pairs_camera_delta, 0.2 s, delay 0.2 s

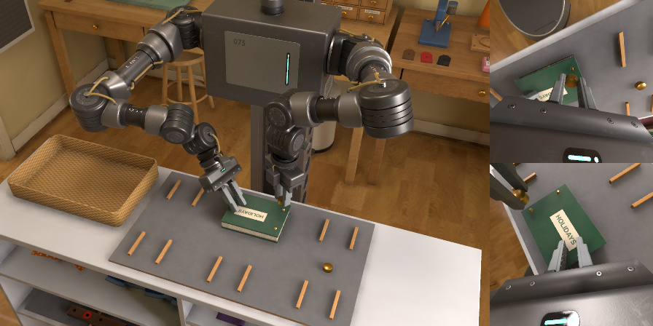R -19 113 1388, 49 85 18, -66 50 -57, 20. L 100 93 1354, 1 75 66, 55 55 -63, 24. Base. Camera 1053, -1 -75 -66

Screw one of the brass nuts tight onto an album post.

R: position x=-1 y=+2 z=+2 rotation rx=+0.1 ry=-0.3 rz=+0.2 | L: position x=+4 y=+7 z=+9 grip=-10 | base forward=+0 left=+0 turn_left=+0.0
